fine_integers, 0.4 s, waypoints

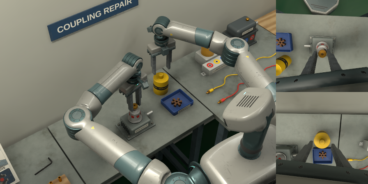R 773 -104 154, 0 -1 -100, 0 -100 1, 70. L 629 117 146, 0 0 -100, -31 95 0, 37. Base. Camera -372 579 1394, 62 -30 -72, -46 -89 -3
77310,-10449,15398,31345,-35,-70,7018,62926,11714,14569,4977,-31002,17,3721,0,0,0

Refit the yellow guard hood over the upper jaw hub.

77314,-10429,15384,31337,-34,-71,7018,62930,11710,14532,18801,-25142,35,3721,13,0,-3
